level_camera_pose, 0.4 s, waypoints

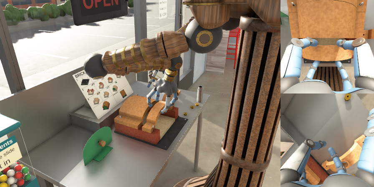R 99 646 1563, -23 97 12, 86 26 -44, 16, tips 0 -18 179, 146 0 157, 0 18 179, -145 0 158. L 93 622 1135, -25 96 15, -23 -21 95, 91, tips 0 55 179, 55 1 178, 0 -55 179, -56 0 178. Base. Camera 787, -2 43 90, 100 4 0
R525662641477597512586526456016t500500500i500500500m500500500r500500500 L523656534475596515477479595091t500500500i500500500m500500500r500500500 B500500500

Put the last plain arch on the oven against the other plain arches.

L521655535469593518479475594091
